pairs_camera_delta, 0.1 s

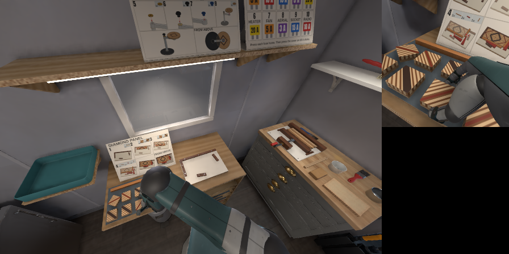R -318 487 805, -45 79 41, -44 -60 67, 32, tips 15 15 125, 15 80 126, 6 44 67. Base. Camera 942, 0 -71 -70

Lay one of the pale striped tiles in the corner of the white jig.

position x=+2 y=-13 z=-10 rotation rx=+0.5 ry=+0.0 rz=-0.7 grip=-15 thumb thumb_x=+1 thumb_y=+12 thumb_z=-1 index index_x=+1 index_y=-13 index_z=-1 middle middle_x=+0 middle_y=+0 middle_z=-3
